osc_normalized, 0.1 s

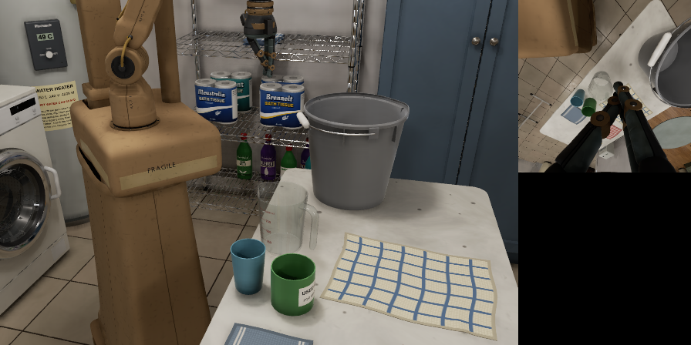R 214 271 405, 0 0 -100, 0 100 0, 0, tips 0 19 120, 10 19 132, -10 19 132. Camera 1192 -297 693, -78 45 -44, 50 86 -1

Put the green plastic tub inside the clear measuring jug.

[0.031, -0.014, -0.026, -0.004, -0.003, -0.070, 1.00, 0.000, 0.000, 0.000, 0.000, 0.000, 0.000, 0.000, 0.000, 0.000]
